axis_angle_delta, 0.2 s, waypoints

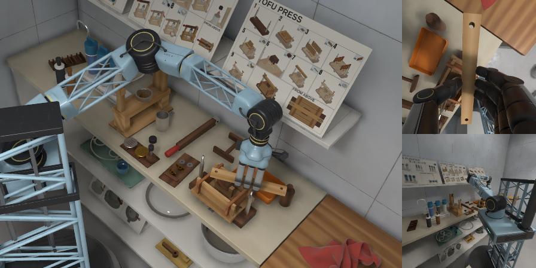R -199 -715 217, -4 3 -100, -84 54 5, 24, tips 0 -26 175, 30 22 178, 0 22 178, -30 22 178. Camera -1097 -152 1422, 66 -27 -70, -30 -95 9

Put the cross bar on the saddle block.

position: 7.5 3.9 -1.0; rotation: 0.03 0.00 -1.00 24.0; gripper: 1.0; thumb: 0.0 2.1 -0.8; index: 0.0 -1.2 -0.4; middle: 0.0 -1.1 -0.4; ring: 0.0 -1.2 -0.4
